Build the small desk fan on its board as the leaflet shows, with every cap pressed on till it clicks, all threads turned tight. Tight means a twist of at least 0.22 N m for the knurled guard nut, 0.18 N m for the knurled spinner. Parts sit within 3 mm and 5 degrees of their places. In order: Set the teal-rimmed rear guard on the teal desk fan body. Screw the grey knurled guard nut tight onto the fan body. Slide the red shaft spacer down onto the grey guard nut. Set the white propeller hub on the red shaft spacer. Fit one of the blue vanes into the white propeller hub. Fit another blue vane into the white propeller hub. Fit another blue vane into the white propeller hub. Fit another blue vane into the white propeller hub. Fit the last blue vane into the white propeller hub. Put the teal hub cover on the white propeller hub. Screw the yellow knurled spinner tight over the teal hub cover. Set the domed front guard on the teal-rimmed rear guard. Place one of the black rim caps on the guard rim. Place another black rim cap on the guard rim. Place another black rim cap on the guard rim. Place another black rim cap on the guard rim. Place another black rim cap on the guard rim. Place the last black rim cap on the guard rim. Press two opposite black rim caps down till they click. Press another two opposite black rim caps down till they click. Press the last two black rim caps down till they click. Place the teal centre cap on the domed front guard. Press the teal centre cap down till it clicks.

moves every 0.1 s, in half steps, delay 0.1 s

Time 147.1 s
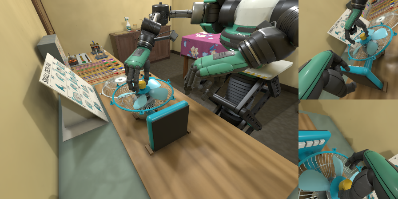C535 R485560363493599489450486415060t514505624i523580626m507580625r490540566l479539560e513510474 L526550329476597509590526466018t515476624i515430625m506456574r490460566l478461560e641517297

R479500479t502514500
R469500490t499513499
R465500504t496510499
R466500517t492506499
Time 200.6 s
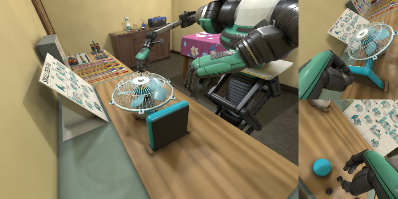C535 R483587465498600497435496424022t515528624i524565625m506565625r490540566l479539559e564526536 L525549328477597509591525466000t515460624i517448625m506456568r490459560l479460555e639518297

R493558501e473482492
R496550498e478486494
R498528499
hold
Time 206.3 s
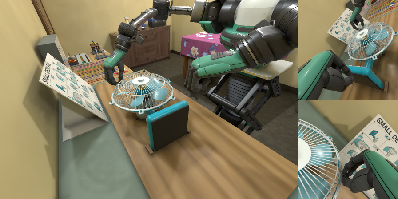C535 R456566387498600496427496432007t516535624i524556625m506558625r490543556l478541551e514505479 L525549328477597509591525466000t515460624i517448625m506456568r490459560l479460555e639518297

Rt500499500i500501500m500502500
Rt500498500i500502500m500502500 Li501503499
Rt500497500i500503500m500503500
Rt500496500i500504500m500503500
R500498500t500501500i500502500m500499500r500499501l500499501
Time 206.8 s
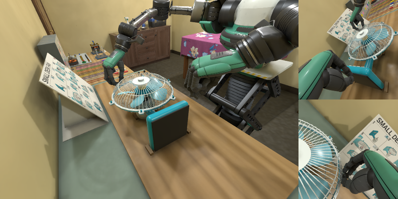C535 R456566387498600496427496432013t516532624i524559625m506561625r490543556l478541551e514504479 L524549328477597509591525466000t515460624i517448625m506456568r490459560l479460555e639518297

R500484500t500498500i500505500m500503500r500499502l501498503
R501462503r500498506l500498505
R511460527500498500500r500499504
R527480566r500499506l500500502
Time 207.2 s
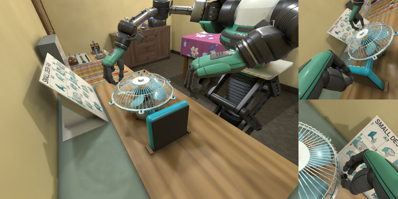C535 R456563387498600496427496432019t515530624i524564625m506564625r490542559l478539554e515504480 L524549328477597509591525466000t515460624i517448625m506456568r490459560l479460555e639518297

R540506598500496500500r500499505l500501503e529502602
R547522612500496500500
R548530615500494500500r500500502l501500502
R548536615l501500501
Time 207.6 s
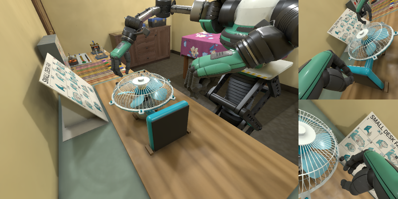C535 R464562404497600496428495430021t515529624i524565625m506565625r490540565l478540558e520504498 L524549328477597509591525466000t515460624i517448625m506456568r490459560l479460555e639518297

R549536613501496498500
R549538613501496498500l500500501
R549538613503494499500
R549536613l500499501
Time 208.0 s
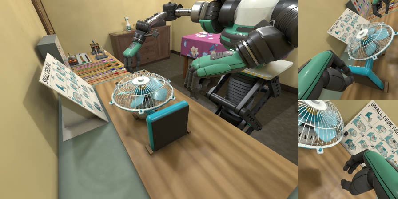C535 R473569427497600496430495428021t515529624i524565625m506565625r490540566l479540559e534512519 L524549328477597509591525466000t515460624i517448625m506456568r490459560l479460555e639518297

R550536614502496496500
R550538614502496496500e608544557
R549540613501494498500e612542548
R546542610e610542534
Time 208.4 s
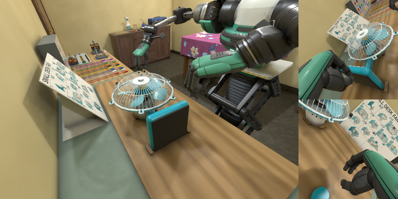C535 R482576447497600496432496427021t515529624i524565625m506565625r490540566l479539560e555520533 L524549328477597509591525466000t515460624i517448625m506456568r490459560l479460555e639518297

R540542594503496499500
R530540569503496499500
R519530540
R508514517
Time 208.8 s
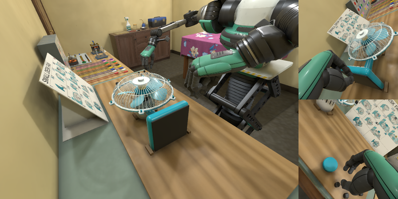C535 R492585469497600497435496424021t515529624i524565625m506565625r490540566l479539560e574526539 L525549328477597509591525466000t515460624i517448625m506456568r490459560l479460555e639518297

hold
hold
R497504501
R496524500
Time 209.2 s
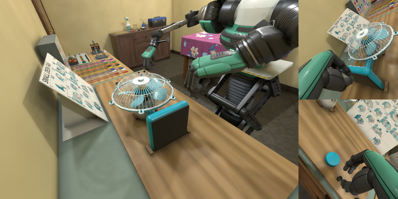C535 R493587471498600497435496424021t515529624i524565625m506565625r490540566l479539560e576526539 L524549328477597509591525466000t515460624i517448625m506456568r490459560l479460555e639518297

R493546501
R496556500
R497550501e487500499
R500528500e492502498
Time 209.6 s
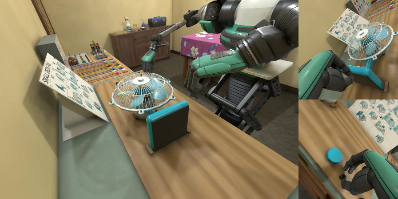C535 R492595471498600497435497424021t515529624i524565625m506565625r490540566l479539560e573525539 L524549328477597509591525466000t515460624i517448625m506456568r490459560l479460555e639518297

Re496502498
Rt499499500
R500508500
hold
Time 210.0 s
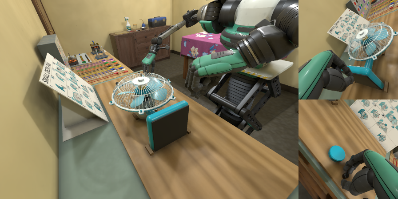C535 R492597471498600497435497424021t515529624i524565625m506565625r490540566l479539560e572526538 L525549328476597509591525466000t515460624i517448625m506456568r490459560l479460555e639518297

R502506501t500501501i500497500m500497500
R502500501t500503501i500495500m500495500
R504496502t500504500i500495500m500495500
R502496501t500505500i500495500m500495500
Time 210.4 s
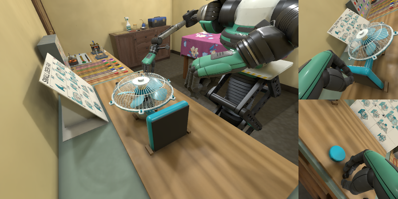C535 R492597471498600498435497424017t515530625i524563626m506563625r490540566l479539560e572526538 L525549328477597509591525466000t515460624i517448625m506456568r490459560l479460555e639518297

Rt500506500i500495500m500495500 Li500502499
Ri500494500m500495500
Rt500500499i500494500m500500499
Rt501505498i499498499m500498498
